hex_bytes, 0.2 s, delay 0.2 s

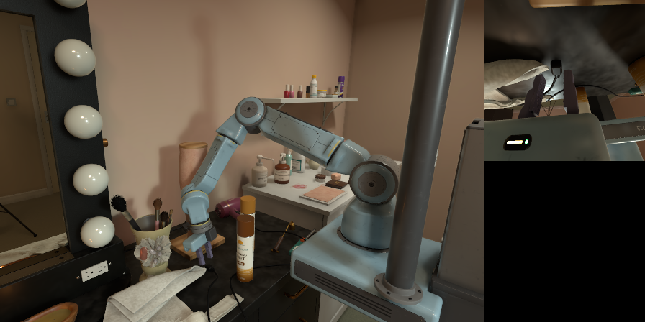R -105 511 797, 22 97 -7, 50 -5 86, 31. Base. Camera 555, 0 24 97, 100 -1 0

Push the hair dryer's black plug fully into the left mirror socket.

7F98038478047F7850A14800800800
